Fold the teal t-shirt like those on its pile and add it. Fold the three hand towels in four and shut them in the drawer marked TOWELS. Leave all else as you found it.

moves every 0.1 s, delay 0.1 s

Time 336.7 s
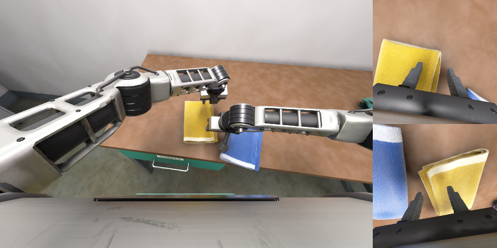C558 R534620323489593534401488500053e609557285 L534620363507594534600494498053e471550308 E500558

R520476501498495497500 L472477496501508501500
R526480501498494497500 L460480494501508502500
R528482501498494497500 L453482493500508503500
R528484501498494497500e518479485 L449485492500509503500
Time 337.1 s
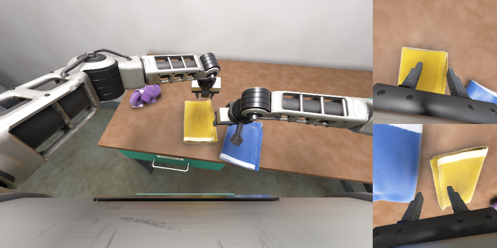C558 R541609323492595531400493493053e614549283 L523609362509593534599494488053e453544313 E500558

R527486501498494497500 L450487492500509503500
R522488501498494497500 L452488492500509503500
R517489500498494497500 L456489491499509503500
R514489500499494497500 L458489491499510504500
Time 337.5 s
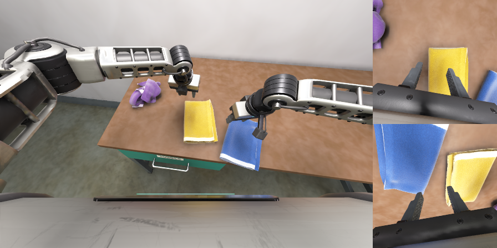C558 R552603323493596528401497484053e621541277 L502603359510594534597499475053e431539313 E500558

R513489500499493497500 L459489490499510504500
R512489501499493497500 L459490489499510504500e465487486
R512490501499494498500 L459490488499510504500e466486484
R511491500499494498500 L459491487499510504500
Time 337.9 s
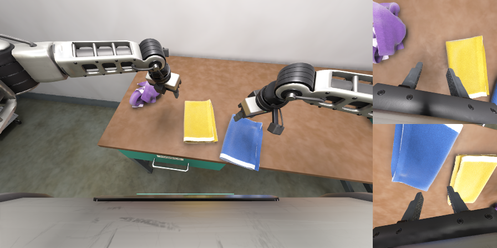C558 R558598323494596526403501474053e623538273 L484598354510594532592504461053e414534307 E500558

R510491500499493498500 L459492487499510504500
R509492500499493497500 L459492486499510504500
R509493500499493497500 L458493485498510504500
R507493500499493497500 L458494484498509504500
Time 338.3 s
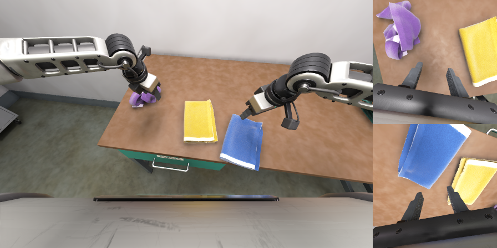C558 R562594323495597524406504465053e625535270 L466594349509595529585508448053e399530298 E500558

R505494500499494498500 L459495484499509504500
R504496500499494498500 L463496485499509504500
R503498500499495498500 L467497487499508504500
R502499500499496498500 L474499490499506503500
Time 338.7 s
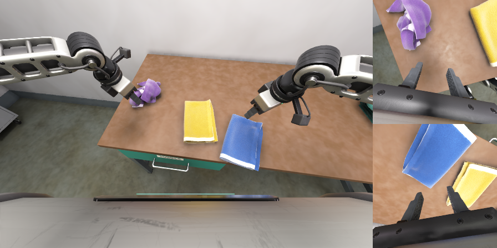C558 R565592323496597522410506456053e626534269 L449592342507596527576512436053e387528286 E500558

R501499500500497499500 L481500492500504502500
L490500496500502501500
hold
hold
